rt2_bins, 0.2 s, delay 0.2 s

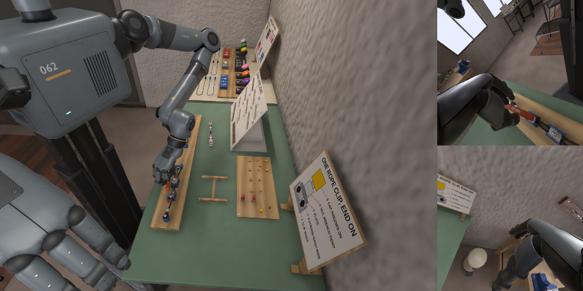R 477 -282 532, 0 0 -100, 100 0 0, 96, tips 17 -13 122, 29 106 123, 6 107 125, -18 107 121. L 269 66 161, 1 1 -100, 10 100 1, 30, tips 17 -24 124, 26 -70 125, 6 -70 125, -13 -40 66. Base. Camera 671 -299 794, -34 65 -68, 88 47 2

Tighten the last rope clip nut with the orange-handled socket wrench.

0 128 128 128 128 128 128 0 128 128 128 128 128 128 128 128 128 128 128 128 128 128 128 129 128 199 177 128 128 128 128 128 128 128 128 128 128 128 128 128 128 128
